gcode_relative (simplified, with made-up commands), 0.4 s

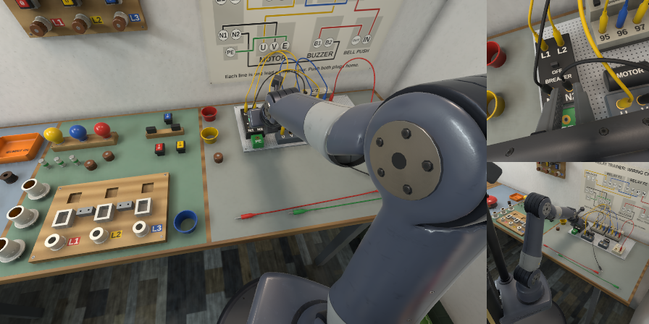R 524 305 75, 55 34 -76, 53 -85 0, 17. Base. Head 20 52. Camera 11 180 545, 58 21 -79, 34 -94 0

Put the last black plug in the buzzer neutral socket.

G91 G1 X-37.4 Y-32.1 Z23.8 A-4.9 B7.3 C4.4 S16.9
